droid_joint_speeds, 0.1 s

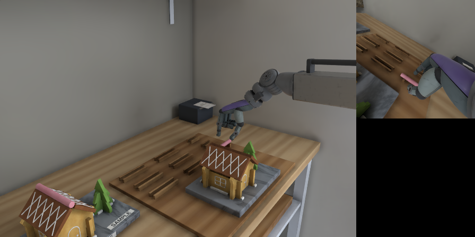R joints 18 83 289 38 -57 -34, 886 -148 84, 1 32 -95, 99 14 6, 14, tips 15 24 122, 15 72 123, 7 36 87, -9 32 78, -18 32 70. Torso joints 695. Base. Camera 433 658 506, 59 -72 -37, -78 -63 -2

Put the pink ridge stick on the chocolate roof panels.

[0.09, -0.10, 0.089, 0.28, -0.07, 0.33, 0.84, 0.000, 0.000, 0.000, 0.000, 0.000, 0.000, 0.000, 0.000, 0.000, 0.000, 0.000, 0.000, 0.000, 0.000, 0.000, 0.000, 0.000, 0.000, 0.00]
